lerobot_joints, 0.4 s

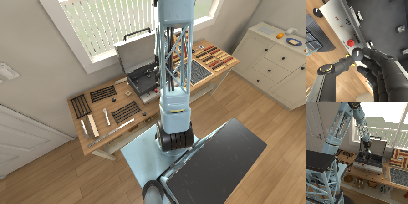R joints 27 27 -6 127 1 23 1, 490 -288 214, 2 -6 -100, 82 -57 5, 20, tips 0 -22 175, 30 22 178, 0 21 179, -30 11 175. Torso joints 598. Base. Camera -4 162 955, 42 -32 -85, -60 -80 0
{"j1.pos": 27.0, "j2.pos": 26.8, "j3.pos": -6.4, "j4.pos": 127.2, "j5.pos": 0.9, "j6.pos": 23.5, "j7.pos": 1.2, "grip.pos": 13, "thumb_x.pos": 0.0, "thumb_y.pos": -21.5, "thumb_z.pos": 175.0, "index_x.pos": 30.3, "index_y.pos": 22.2, "index_z.pos": 178.3, "middle_x.pos": 0.0, "middle_y.pos": 21.4, "middle_z.pos": 178.5, "ring_x.pos": -30.3, "ring_y.pos": 10.7, "ring_z.pos": 174.6, "t1.pos": 597.6, "forward.pos": 0.0, "left.pos": 0.0, "turn_left.pos": 0.0}

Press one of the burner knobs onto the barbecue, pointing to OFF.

{"j1.pos": 26.5, "j2.pos": 30.7, "j3.pos": -15.5, "j4.pos": 121.2, "j5.pos": 8.1, "j6.pos": 27.1, "j7.pos": 18.0, "grip.pos": 3, "thumb_x.pos": 0.0, "thumb_y.pos": -5.5, "thumb_z.pos": 169.0, "index_x.pos": 30.3, "index_y.pos": 7.9, "index_z.pos": 173.1, "middle_x.pos": 0.0, "middle_y.pos": 6.4, "middle_z.pos": 173.5, "ring_x.pos": -30.3, "ring_y.pos": 11.2, "ring_z.pos": 174.8, "t1.pos": 597.6, "forward.pos": -0.1, "left.pos": 0.0, "turn_left.pos": 0.0}
